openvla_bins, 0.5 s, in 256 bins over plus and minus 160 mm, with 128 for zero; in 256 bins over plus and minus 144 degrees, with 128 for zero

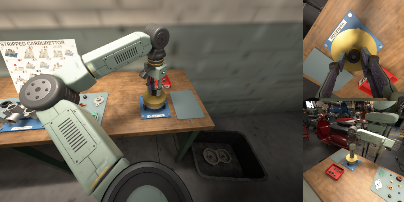R 16 -53 555, 0 69 72, -74 -49 46, 37. Base. Head -5 46. Camera 482, 0 -69 -72

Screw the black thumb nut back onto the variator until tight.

127 128 127 128 93 92 78 128 128 128 128 128
